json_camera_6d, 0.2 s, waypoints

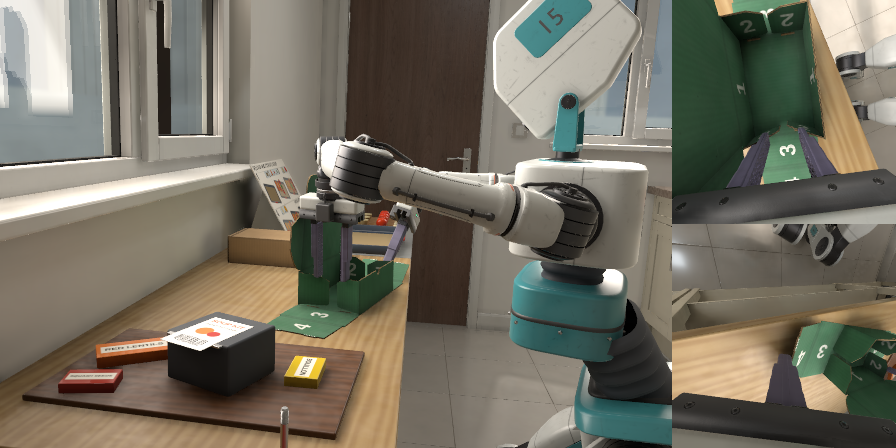R 142 102 1573, -40 88 -25, -24 -37 -90, 0. L -9 104 1227, -1 97 25, 91 11 -40, 51. Base. Camera 1163, 3 -99 -16
{"right": {"position": [0.142, 0.102, 1.573], "rotation": [0.883, 0.303, -0.359, -0.239, -0.368, -0.899], "gripper": 0.000}, "left": {"position": [-0.009, 0.104, 1.227], "rotation": [0.412, -0.227, 0.882, 0.911, 0.109, -0.397], "gripper": 0.051}, "base": [0.000, 0.000, 0.000]}

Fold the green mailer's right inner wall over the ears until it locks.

{"right": {"position": [0.137, 0.096, 1.557], "rotation": [0.871, 0.360, -0.336, -0.187, -0.389, -0.902], "gripper": 0.000}, "left": {"position": [-0.010, 0.116, 1.227], "rotation": [0.411, -0.220, 0.885, 0.912, 0.099, -0.399], "gripper": 0.052}, "base": [0.000, 0.000, 0.000]}
